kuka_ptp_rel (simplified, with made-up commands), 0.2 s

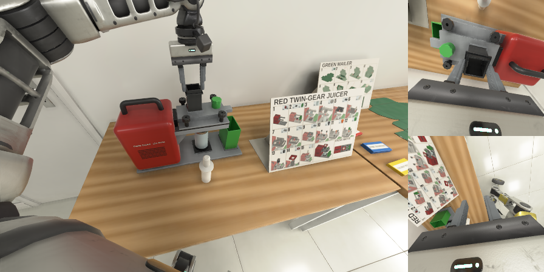R joints 128 64 -102 107 -67 106 110, 380 -300 358, 0 1 -100, -91 -42 0, 38. L joints 111 34 -98 79 -74 97 -106, 511 190 316, 1 0 -100, -50 86 -1, 49. Torso joints 438. Base. Head 18 45. Camera 118 25 514, 67 22 -71, 31 -95 0

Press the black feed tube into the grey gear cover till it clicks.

R: PTP_REL {A1 -0.09, A2 -0.19, A3 -0.03, A4 -0.17, A5 -0.02, A6 -0.05, A7 -0.01}
L: PTP_REL {A1 -0.10, A2 -0.05, A3 -0.02, A4 -0.24, A5 -0.02, A6 -0.02, A7 -0.20}
L: GRIP(60.0)
